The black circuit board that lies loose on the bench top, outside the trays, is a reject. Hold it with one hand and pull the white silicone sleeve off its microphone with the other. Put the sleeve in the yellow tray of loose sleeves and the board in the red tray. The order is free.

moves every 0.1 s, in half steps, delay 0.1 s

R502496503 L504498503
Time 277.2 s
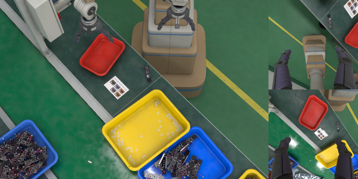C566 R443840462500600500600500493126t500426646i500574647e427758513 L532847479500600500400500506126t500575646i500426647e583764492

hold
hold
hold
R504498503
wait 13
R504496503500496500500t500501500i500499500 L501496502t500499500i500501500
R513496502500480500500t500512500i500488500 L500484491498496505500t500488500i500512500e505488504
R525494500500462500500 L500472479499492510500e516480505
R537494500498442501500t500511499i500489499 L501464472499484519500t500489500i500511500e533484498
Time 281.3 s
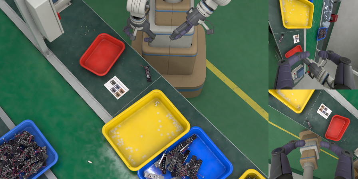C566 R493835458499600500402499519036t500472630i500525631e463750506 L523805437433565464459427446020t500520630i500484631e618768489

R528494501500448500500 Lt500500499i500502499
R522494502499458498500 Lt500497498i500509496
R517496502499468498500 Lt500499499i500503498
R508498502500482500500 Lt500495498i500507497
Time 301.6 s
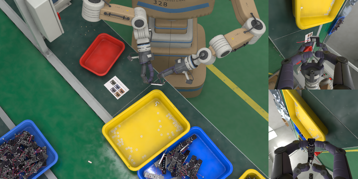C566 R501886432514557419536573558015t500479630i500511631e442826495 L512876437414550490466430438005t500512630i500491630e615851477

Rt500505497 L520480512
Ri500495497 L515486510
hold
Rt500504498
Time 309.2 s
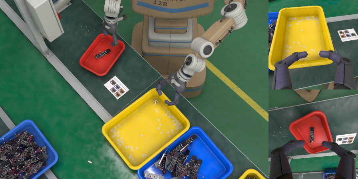C566 R453885490483598488551499414044t500469630i500530631e422803529 L515887412443574464445498583030t500524630i500477631e591830482

done
